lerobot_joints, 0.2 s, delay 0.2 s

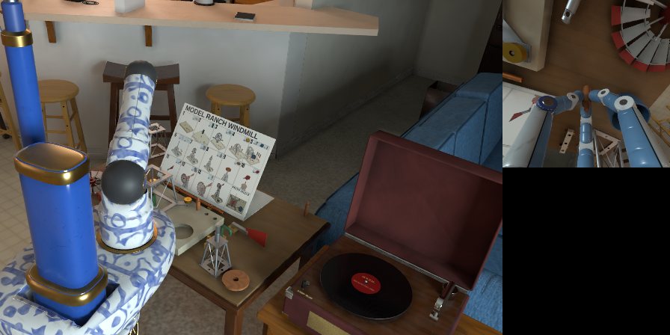R joints -23 54 14 80 -15 48 -25, 532 293 68, 0 0 -100, 41 91 0, 9, tips 0 -12 146, 11 7 146, -10 6 146. Torso joints 539. Base. Camera -779 -643 1009, 81 30 -51, 39 -92 8
{"j1.pos": -23.2, "j2.pos": 53.9, "j3.pos": 13.6, "j4.pos": 79.5, "j5.pos": -14.6, "j6.pos": 48.1, "j7.pos": -24.7, "grip.pos": 6, "thumb_x.pos": 0.0, "thumb_y.pos": -12.0, "thumb_z.pos": 146.3, "index_x.pos": 11.5, "index_y.pos": 6.5, "index_z.pos": 146.3, "middle_x.pos": -10.2, "middle_y.pos": 5.9, "middle_z.pos": 146.4, "t1.pos": 538.6, "forward.pos": 0.0, "left.pos": 0.0, "turn_left.pos": 0.0}

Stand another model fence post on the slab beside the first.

{"j1.pos": -17.1, "j2.pos": 42.4, "j3.pos": 14.8, "j4.pos": 92.7, "j5.pos": -13.5, "j6.pos": 46.8, "j7.pos": -28.2, "grip.pos": 0, "thumb_x.pos": 0.0, "thumb_y.pos": -2.0, "thumb_z.pos": 141.2, "index_x.pos": -2.6, "index_y.pos": -1.1, "index_z.pos": 138.3, "middle_x.pos": 3.6, "middle_y.pos": -2.2, "middle_z.pos": 138.5, "t1.pos": 538.5, "forward.pos": -0.1, "left.pos": 0.1, "turn_left.pos": 0.0}
